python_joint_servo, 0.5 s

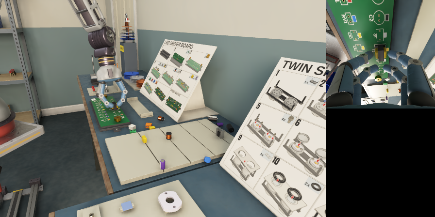R joints 27 24 130 -29 31 46, 630 -239 46, -14 -21 -97, 68 -73 6, 32, tips 18 -23 146, 18 25 146, -18 13 143, -18 -13 143. Torso joints 361. Base. Camera -45 -692 339, 87 32 -37, 35 -94 0
arm.servo_j([0.473, 0.427, 2.264, -0.504, 0.540, 0.799])
arm.gripper.move(0.032)
arm.move_thumb(0.018, -0.023, 0.146)
arm.move_index(0.018, 0.025, 0.146)
arm.move_middle(-0.018, 0.013, 0.143)
arm.move_ring(-0.018, -0.013, 0.143)
torso.move(0.361)
base.move(0.000, 0.000, 0.000)

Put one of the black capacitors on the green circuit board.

arm.gripper.move(0.046)
arm.move_thumb(0.018, -0.031, 0.146)
arm.move_index(0.018, 0.032, 0.146)
arm.move_middle(-0.018, 0.030, 0.146)
arm.move_ring(-0.018, -0.030, 0.147)
